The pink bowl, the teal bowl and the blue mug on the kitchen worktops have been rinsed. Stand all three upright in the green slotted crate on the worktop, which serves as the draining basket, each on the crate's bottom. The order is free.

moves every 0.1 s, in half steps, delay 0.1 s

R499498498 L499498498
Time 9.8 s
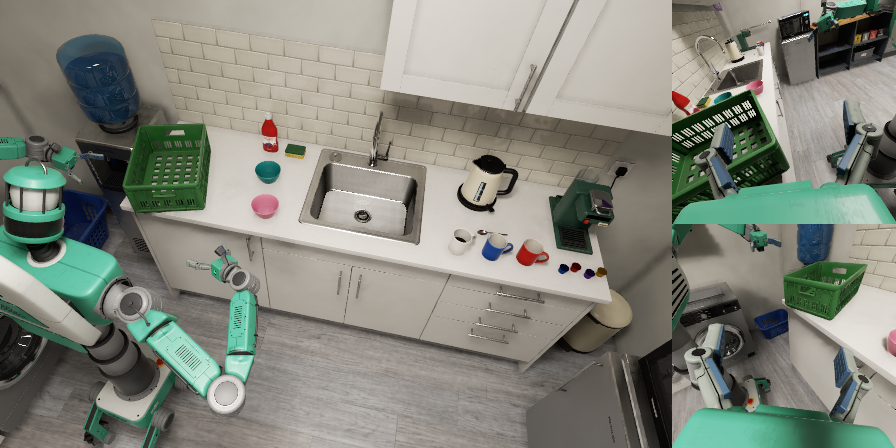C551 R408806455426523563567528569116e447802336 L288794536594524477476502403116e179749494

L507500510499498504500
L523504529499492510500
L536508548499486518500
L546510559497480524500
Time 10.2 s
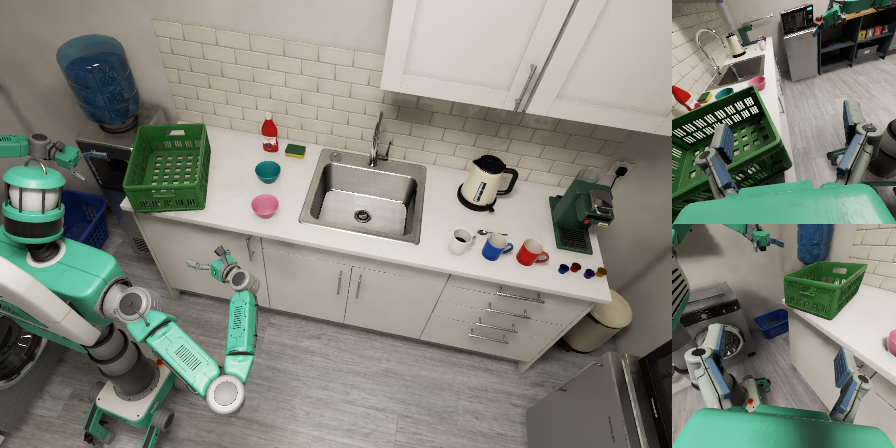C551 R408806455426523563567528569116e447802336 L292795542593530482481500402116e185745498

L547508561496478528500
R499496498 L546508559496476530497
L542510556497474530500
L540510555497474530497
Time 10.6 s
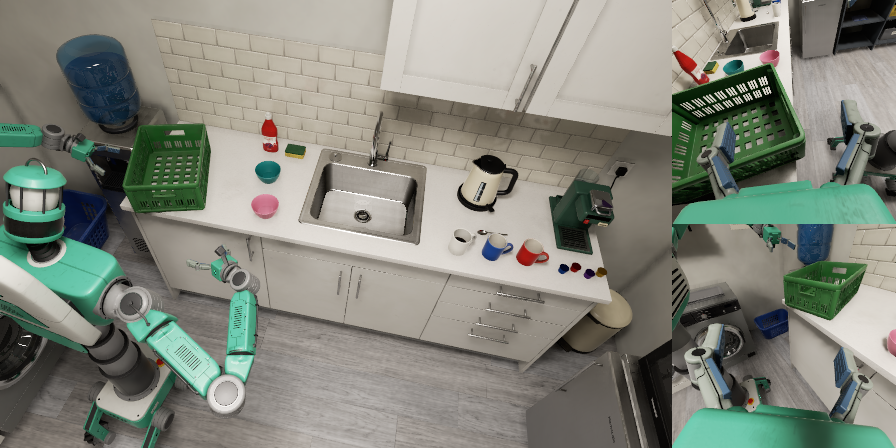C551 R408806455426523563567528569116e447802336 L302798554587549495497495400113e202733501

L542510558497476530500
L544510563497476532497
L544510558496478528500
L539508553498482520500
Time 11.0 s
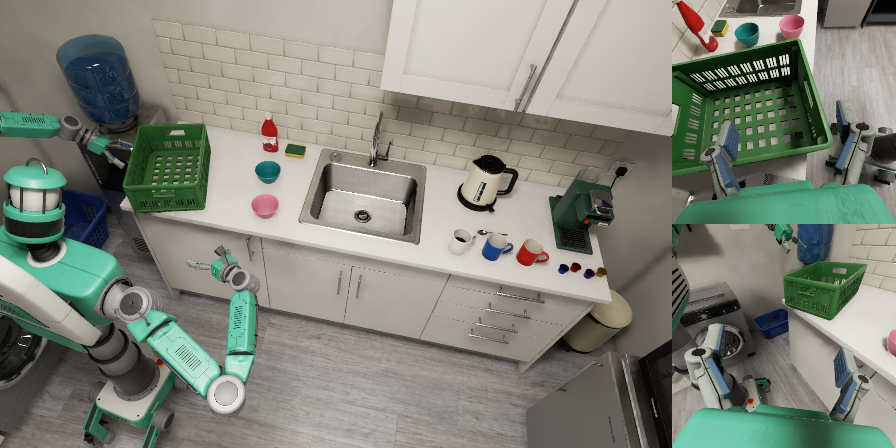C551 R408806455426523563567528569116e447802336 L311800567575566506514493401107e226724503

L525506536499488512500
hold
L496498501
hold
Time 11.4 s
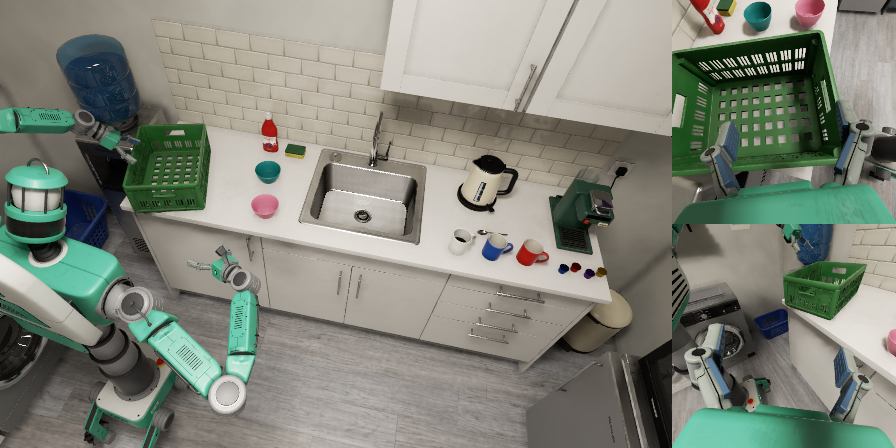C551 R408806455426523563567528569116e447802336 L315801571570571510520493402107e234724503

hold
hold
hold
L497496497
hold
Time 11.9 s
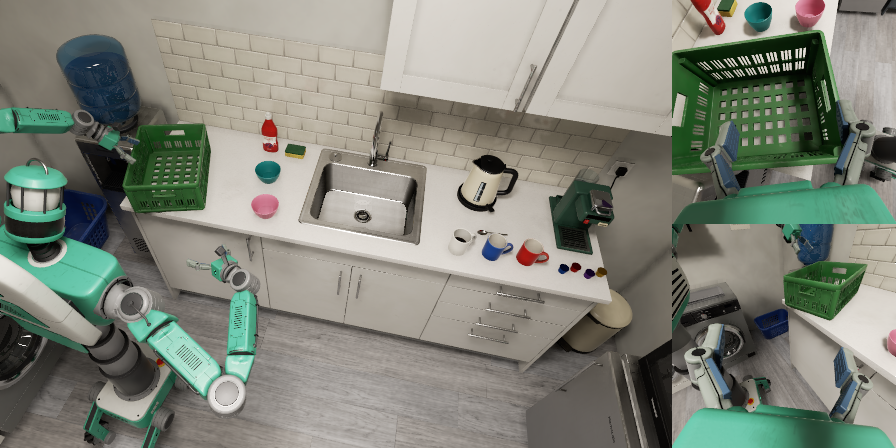C551 R408806455426523563567528569116e447802336 L315801571570570510520494402107e234724503

hold
L496496499
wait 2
B503496496
B508488489
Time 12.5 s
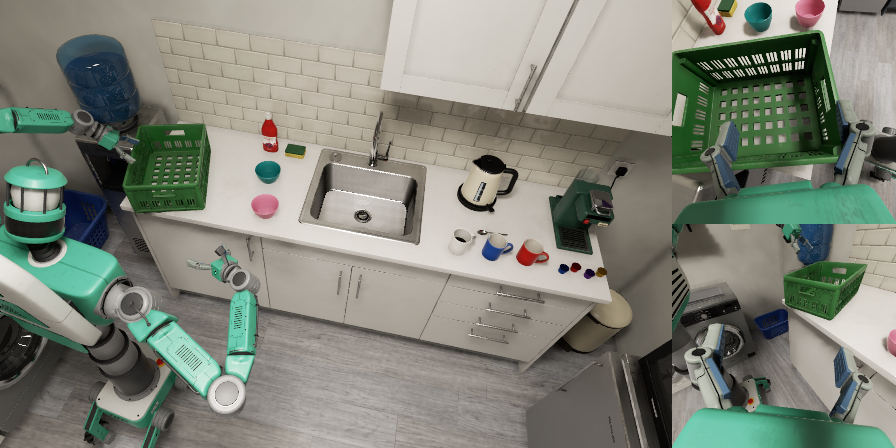C551 R408806455426523564567528568116e447802336 L315801571571570509520494402107e235724504

B514479481
B520471474
B525464466
B529457460
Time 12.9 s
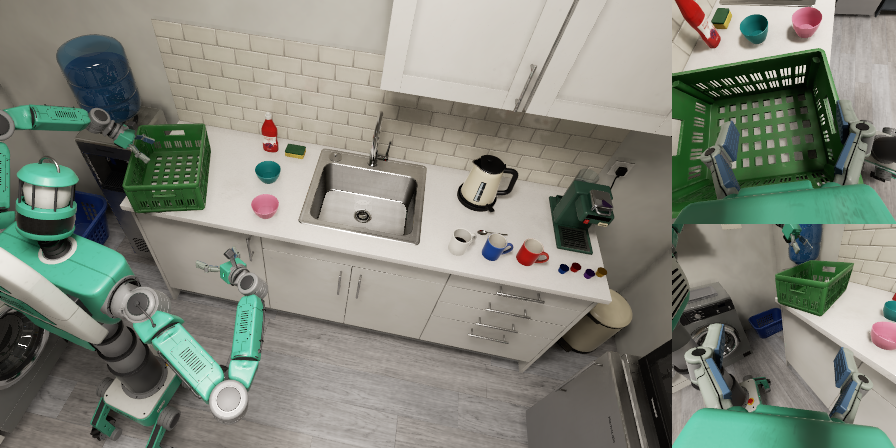C551 R423805451431523569572527563116e454802330 L338801575571570504513493401107e255723512

B532452455
B535447450
B538443446
B539440444
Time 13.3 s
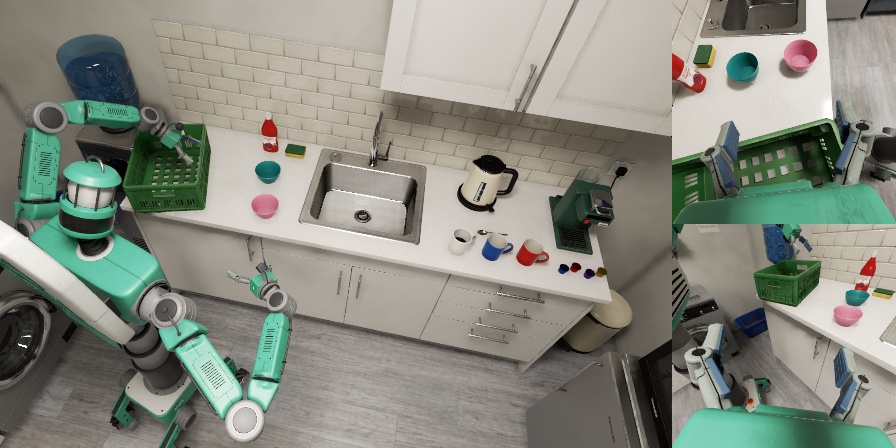C551 R453805441441523578580528553116e466802316 L386801574571570494499493400107e294723524

B540439443
B540439443
B540440443
B538441445
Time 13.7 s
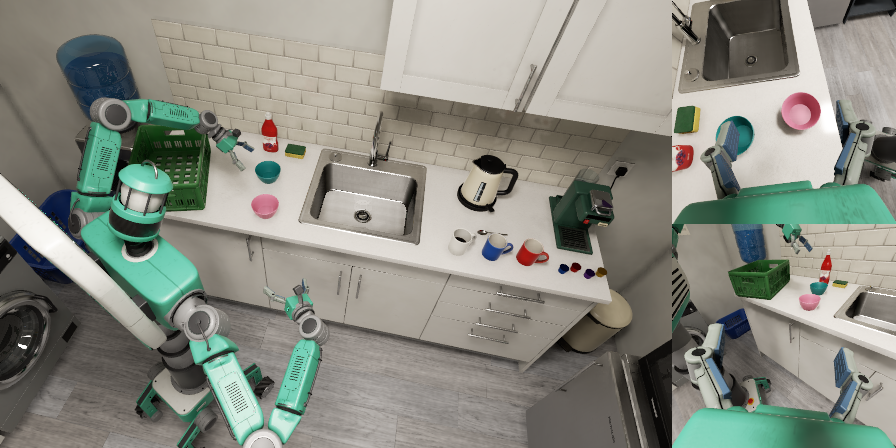C551 R485806424454523586588528539116e478802299 L441801566569570483483493402107e341723532

B536445448
B533449452
B530455457
B526461464
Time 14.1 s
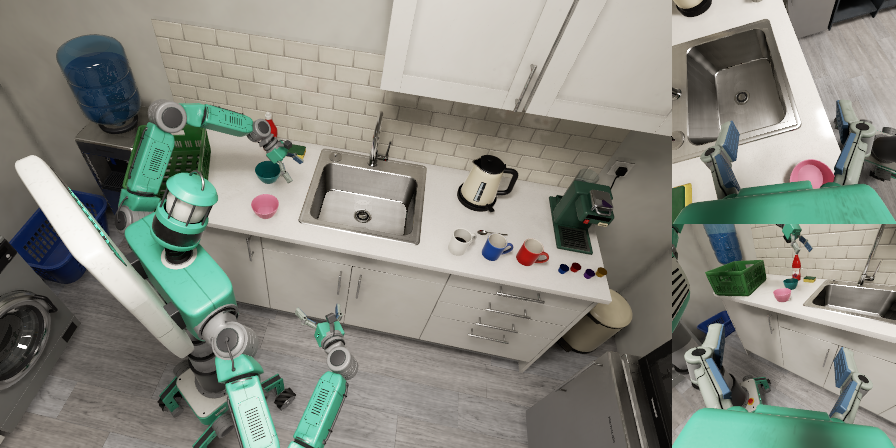C551 R511806404467522592592528527116e485802282 L487801551566571474469494405107e382723532

B521469470
B516477477
B511485485
B506492493
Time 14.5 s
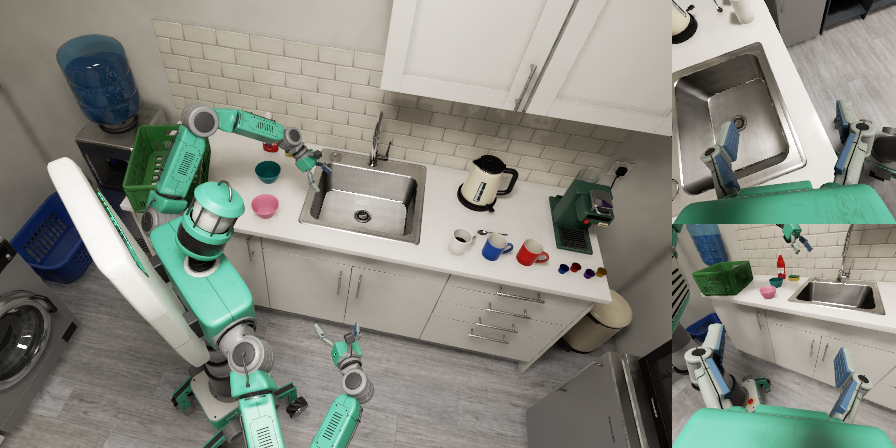C551 R522806393473522594594528520116e488802274 L508801542564571469463494407107e402724531

B505497495
B510496491
B519492484
B529487476
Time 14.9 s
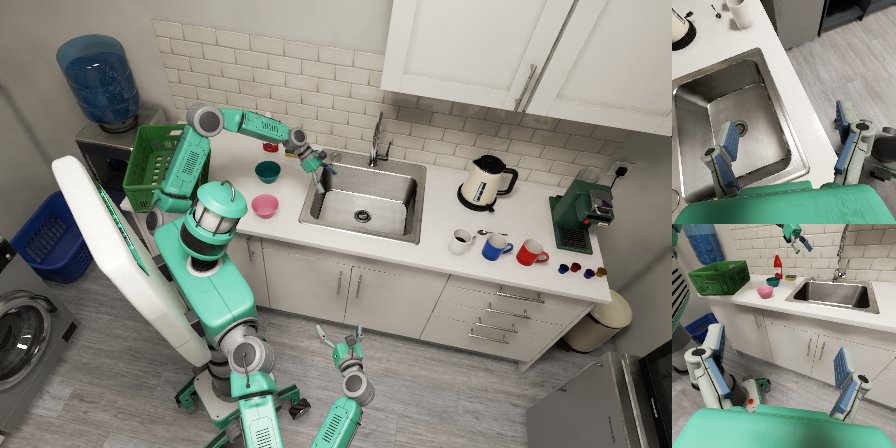C551 R523805393476523594595527518116e489802273 L513801542564570467460494408107e410724532

B538484469
B546480462
B552477457
B558475452
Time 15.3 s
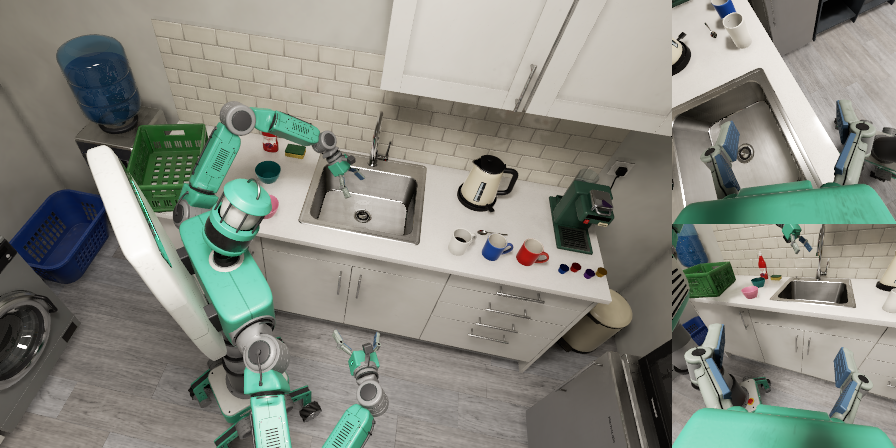C551 R541805386486523596596528508116e493802270 L546801535560570461451493413107e442724535

B562474448
B565472445
B566471443
B566470443
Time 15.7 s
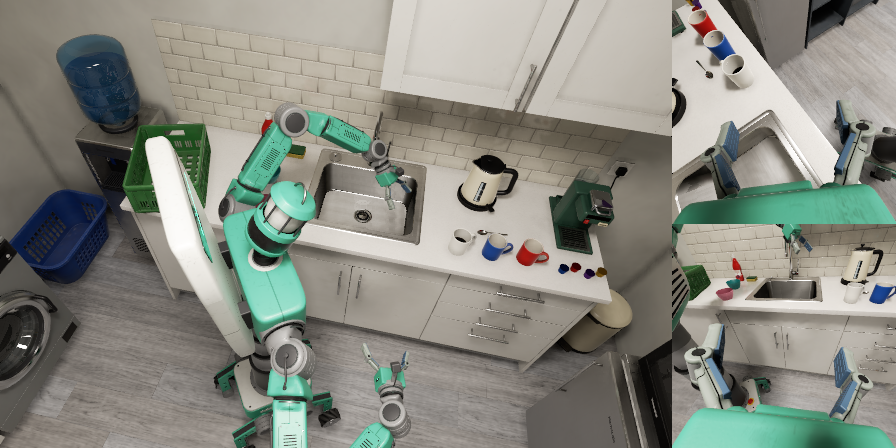C551 R563805373501523597596528493116e498802266 L592801520553570452438493422107e488724536

B566470444
B564471446
B561473448
B556476453
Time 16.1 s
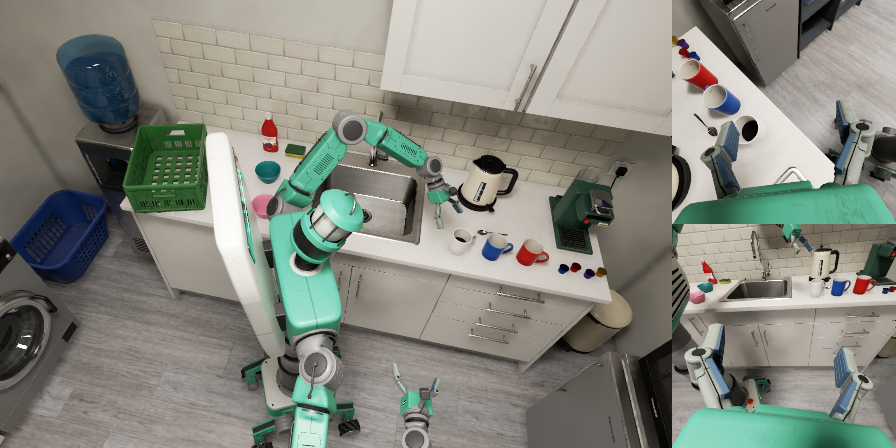C551 R583806356516523596594528478116e502802261 L634801496545570445427493432107e534723529

B550479458
B543482464
B535485470
B527489477
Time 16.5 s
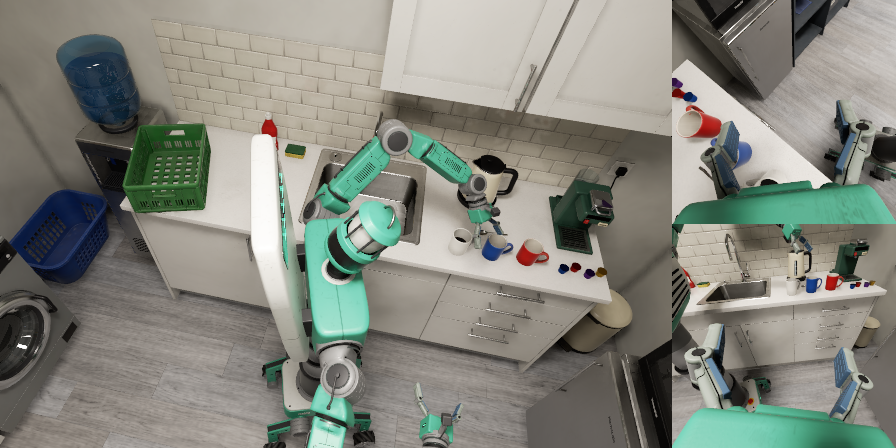C551 R596806342526523594591528468116e504802257 L661801476539571441420493440107e565723521

B517493485
B509497492
hold
hold
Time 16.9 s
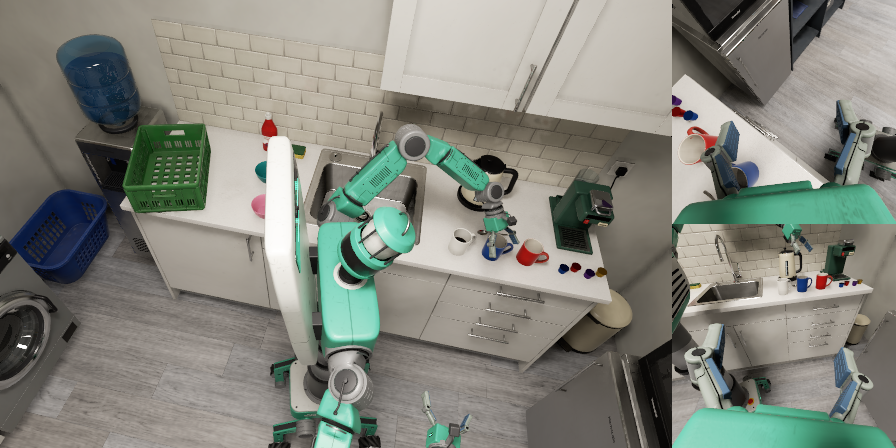C551 R598806339529523593590528466116e505802256 L668801471537570439418494443107e573724518

hold
hold
hold
hold
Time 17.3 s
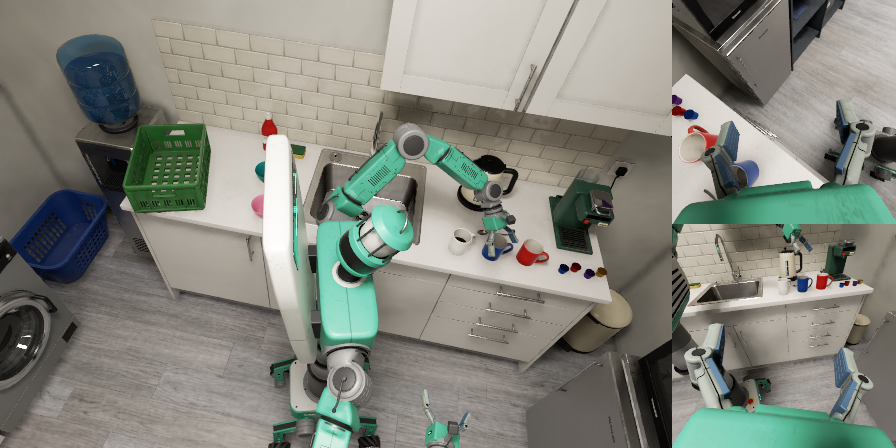C551 R598806339528523593590528466116e505802256 L668801471537570439418493443107e573724518

hold
hold
hold
L503506526502496501500
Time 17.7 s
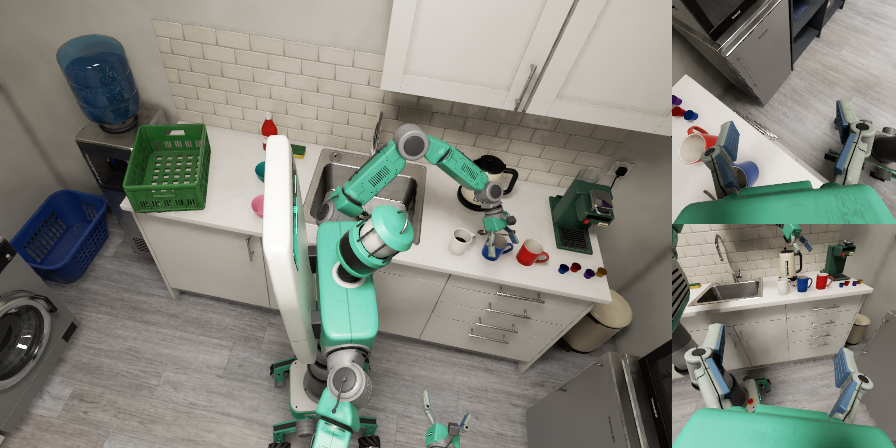C551 R598806339529523593590528466116e505802256 L668801471537570439418494443107e573724518

L510518551503492503500
L519530578507486504500
L523538594511482505500
L526542603514476508500
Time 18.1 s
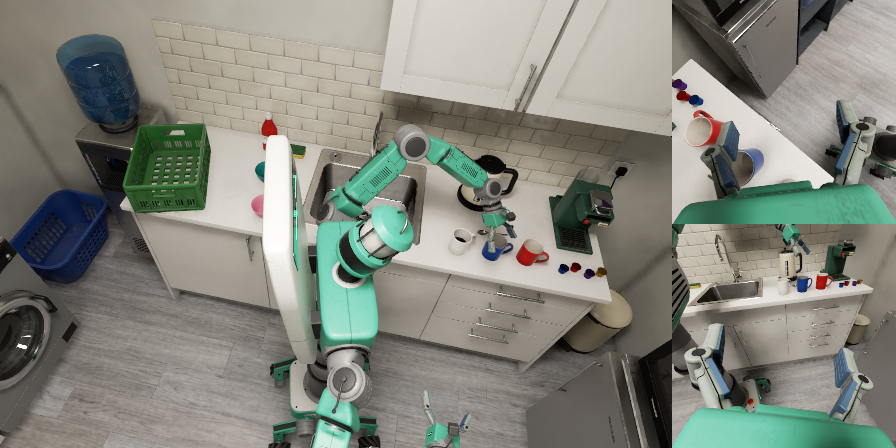C551 R598806339529523593590528466116e505802256 L672807485540574446424494436107e575726519

L525546603514474508500
L526550599516472509500
L528554598516472509500
L529562587515476506500
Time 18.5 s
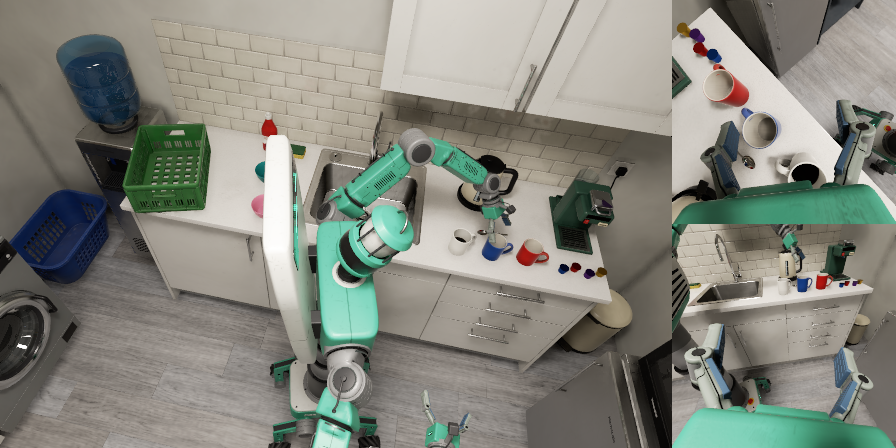C551 R598806339529523593590528466116e505802256 L678817505543582462437497422107e580731517

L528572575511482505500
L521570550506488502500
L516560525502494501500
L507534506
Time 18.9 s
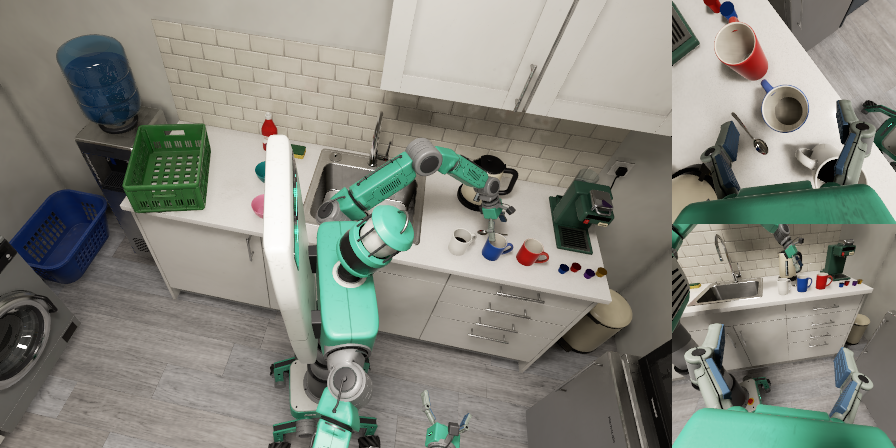C551 R598806339529523593590528466116e505802256 L683832516544585470445499417107e587741518

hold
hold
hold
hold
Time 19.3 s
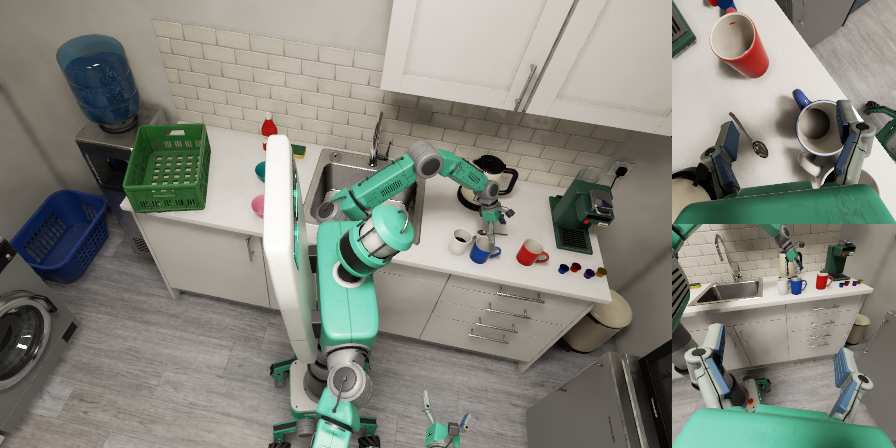C551 R598806339529523593590528466116e505802256 L683833515544585470445500417107e588742518

hold
L492496500502506501500
L482494497503512503500
L477494493507520506500
L475496493508524509500
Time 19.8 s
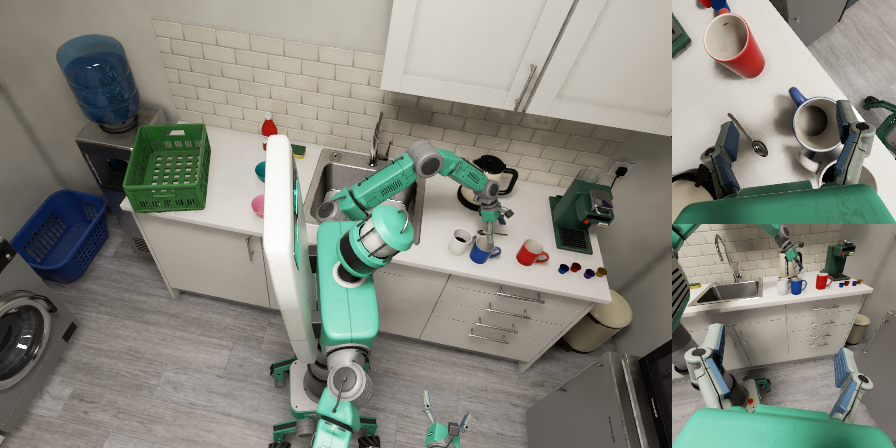C551 R598806339529523593590528466116e505802256 L681833515540586469439500421107e588741518

L474498490508526509500
L473498492506526508500
L475498493506522508500
L479498494505516506500
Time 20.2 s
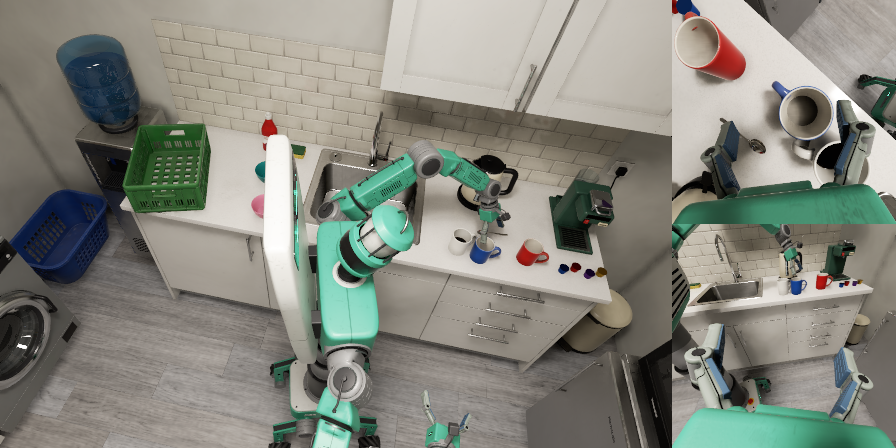C551 R598806339529523593590528466116e505802256 L676833513530590468426500433107e588740516

L487498496
L494498500500504500500
hold
hold
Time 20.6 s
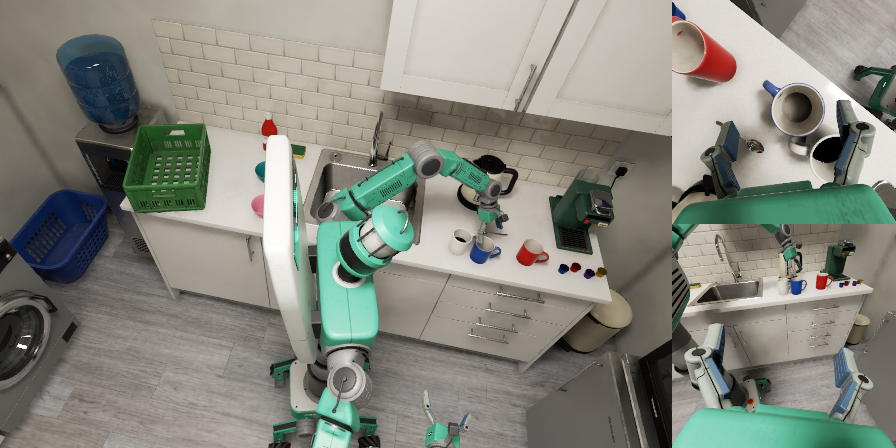C551 R598806339529523593590528466116e505802256 L675833512527590467423500436107e588740516

L483504493501496502500
L471516483501494502500
L476538481503490503500
L490558485505488504500
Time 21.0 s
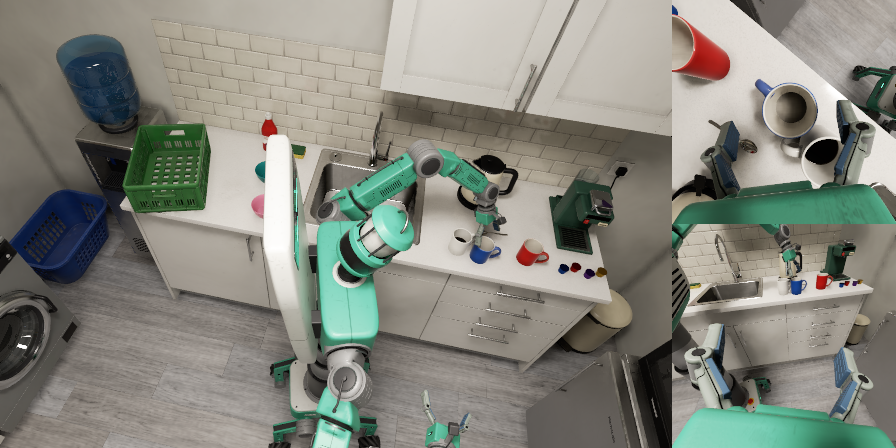C551 R598806339528523593590528466116e505802256 L671836509528591470426500433107e587738514

L499566489503490505500
L504558493501496502460
L503544497500498500460
L501532496500500500460
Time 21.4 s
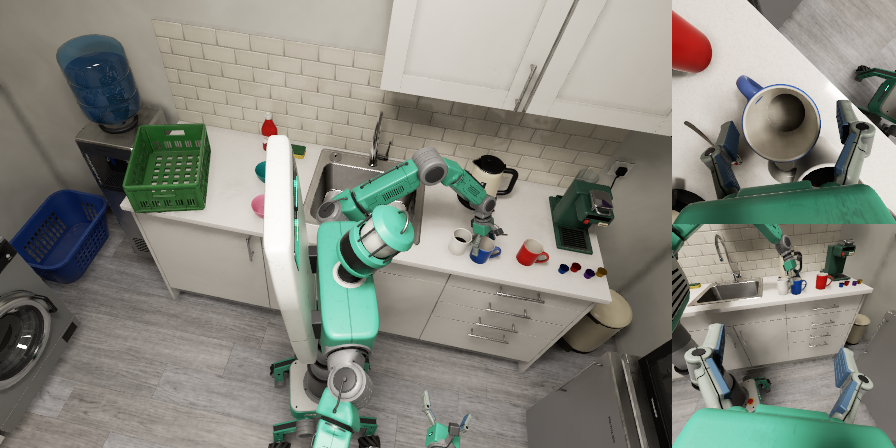C551 R598806339528523593590528466116e505802256 L672849507526592472429499430107e592745512

L501516498
hold
L498498501501500498460
L498496501501500498490
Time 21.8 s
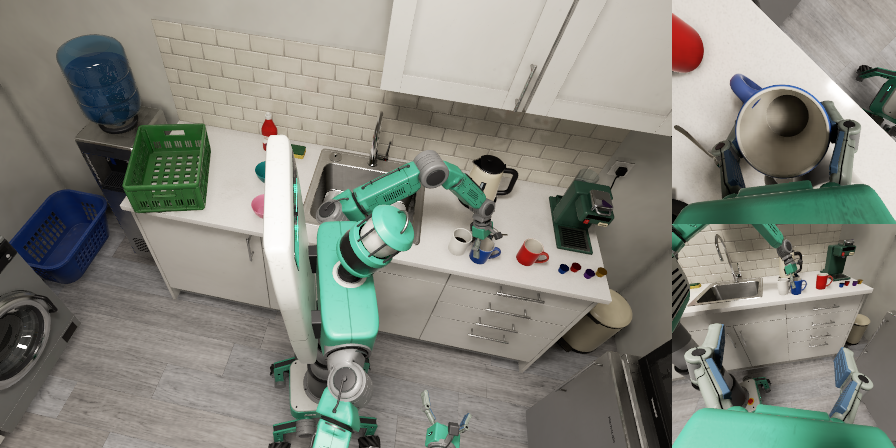C551 R598806339528523593590528466116e505802256 L672852507527592473429500430082e593747512

L497494503500500500490
L498494501500500500490
L498496501500500500490
hold
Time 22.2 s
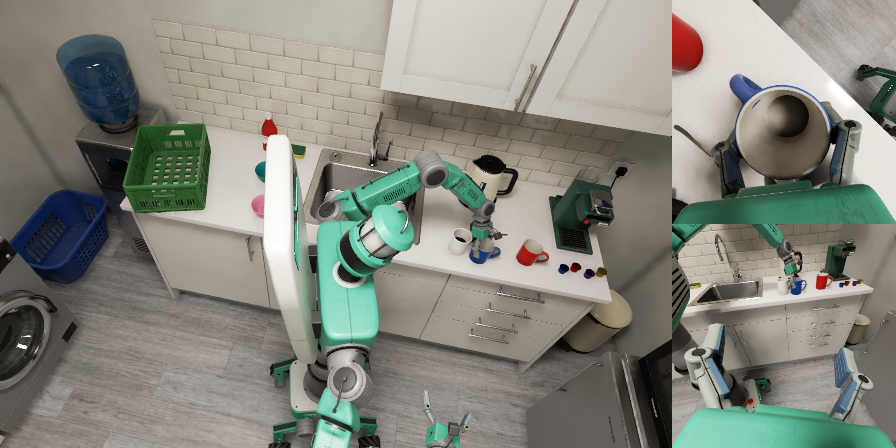C551 R598806339528523593590528466116e505802256 L672852507527592473429500430082e593747512

hold
hold
hold
L498494501
L498492501
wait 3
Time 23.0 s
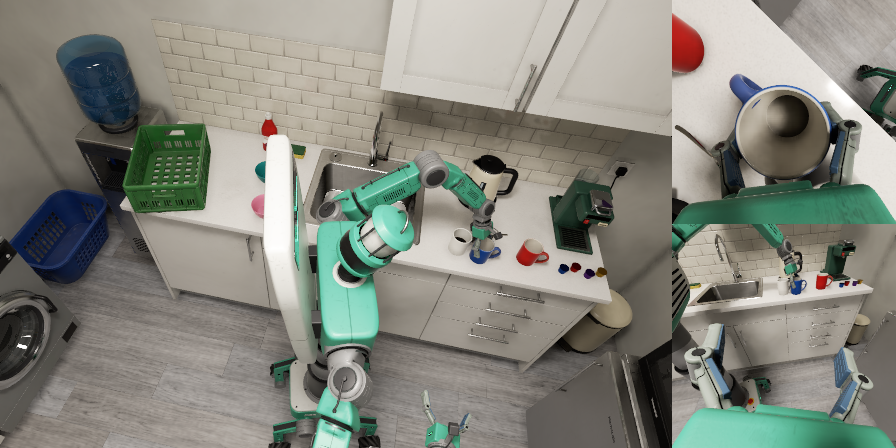C551 R598806339529523593590528466116e505802256 L672851507527592473429500430082e593747511

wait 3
L498478501
L500458500
L503436497e487472494
L502422492e484466489
L498406485
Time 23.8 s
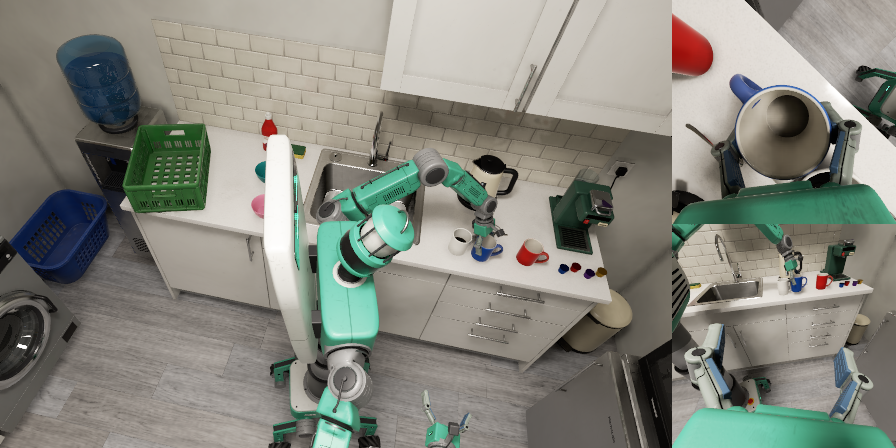C551 R598806339528523593590528466116e505802256 L673843506527592473429500430082e590741510

L491400474
L476400468500496500500
L461404468500492500500
L450410471498490499500
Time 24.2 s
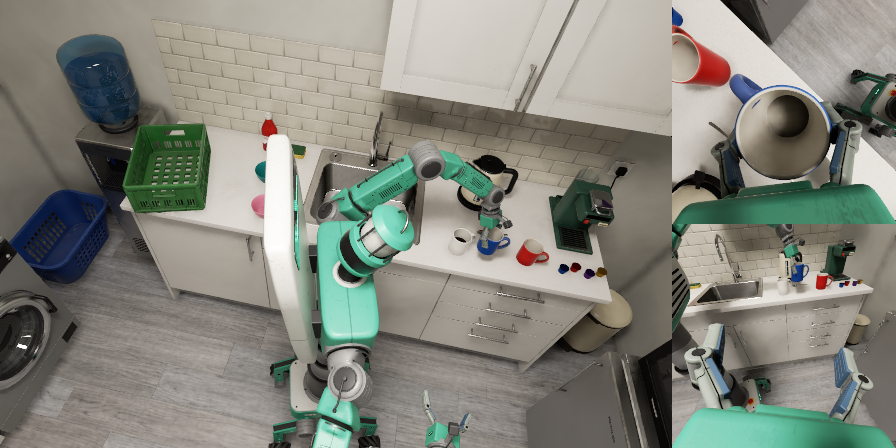C551 R598806339528523593590528466116e505802256 L671824501527592473430500429082e582727504

L446416472498490499500
L452430478500492500500
L463448483
L479472492499498502500
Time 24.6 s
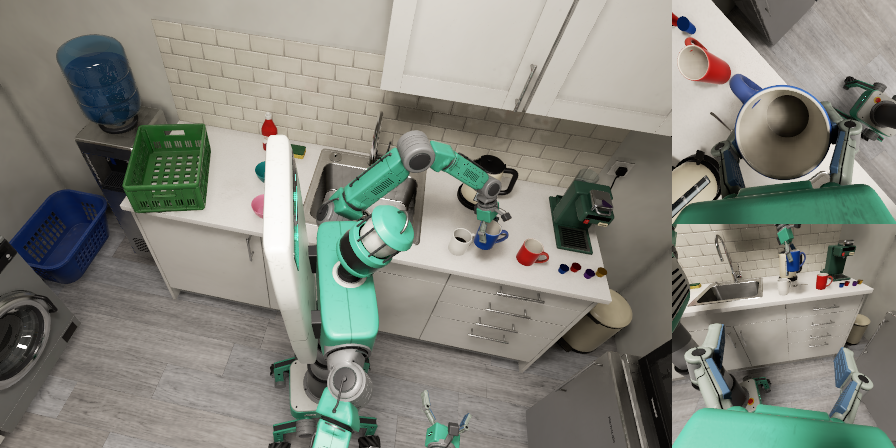C551 R598806339528523593590528466116e505802256 L661808495530592475435501424082e571715498

L490488499
hold
hold
hold
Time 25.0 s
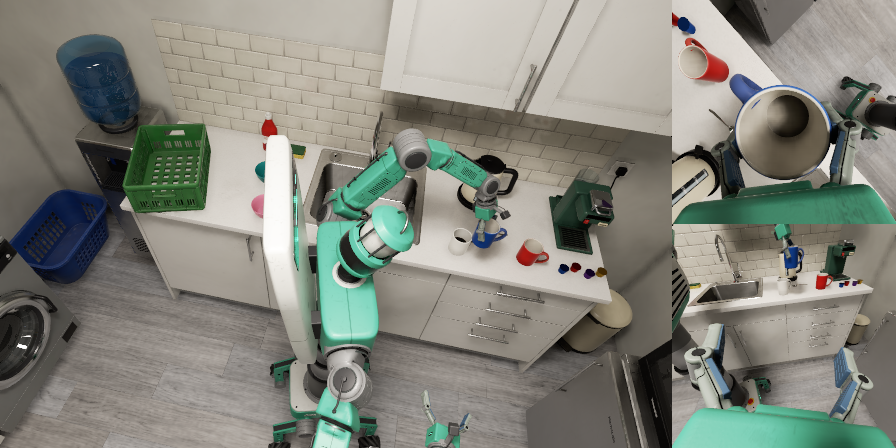C551 R598806339528523593590528466116e505802256 L659807494529592475435500424082e570715497

hold
L498496501
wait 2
L498496501 B498501503
B493503512
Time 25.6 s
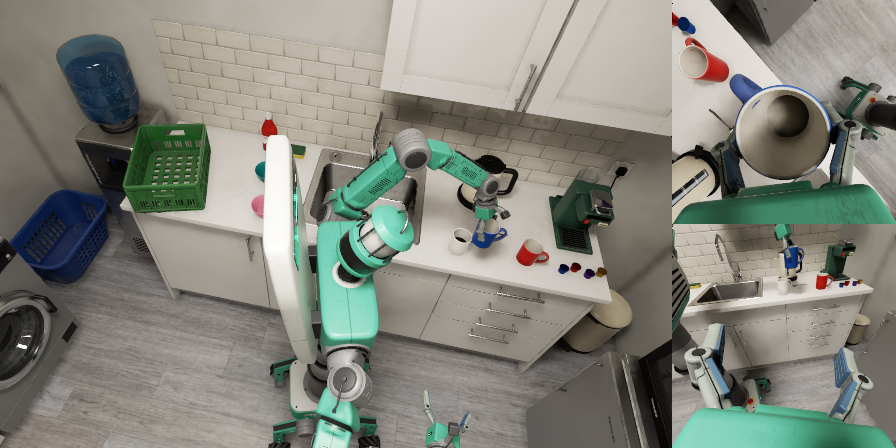C551 R598806339528523593590528466116e505802256 L659807494529592475435500424082e570715498

B485506525
B477509538
B469511551
B462513562
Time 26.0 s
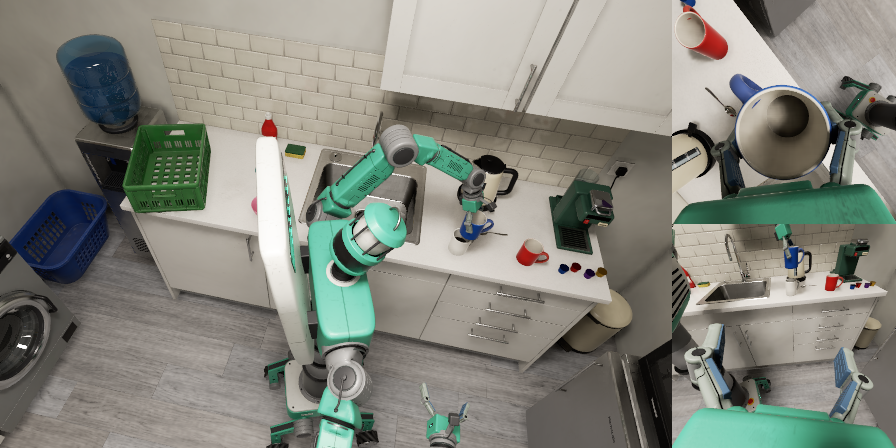C551 R597806350519523596593528475116e512802258 L642807510531593478443500418082e552715505

B457515570
B454516575
B452516580
B451516581
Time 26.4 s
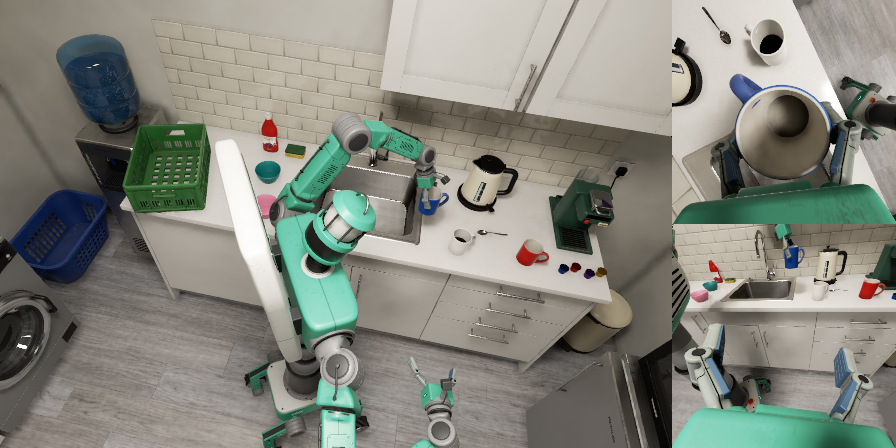C551 R589806372498523597596528495116e526802264 L600807539535592485461499408082e514715514

B451516580
B454515575
B458514569
B464513561
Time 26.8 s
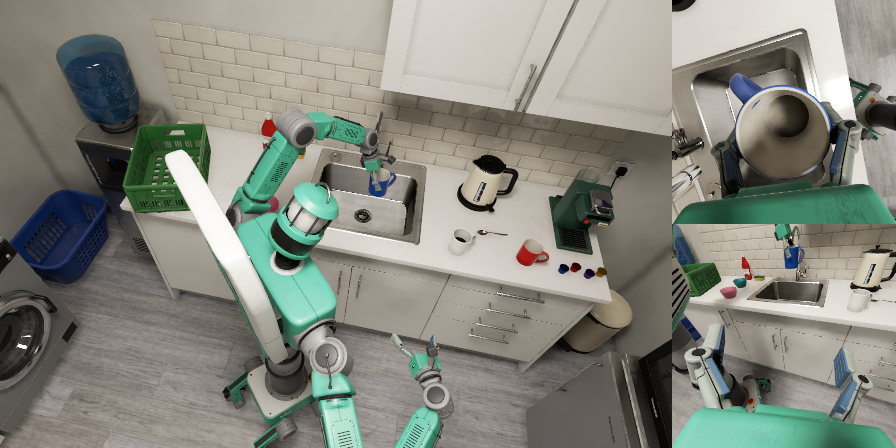C551 R576805392478523595595528516116e538802273 L551807557538592493482500402082e473715514

B470511550
B478508538
B486505524
B494503512
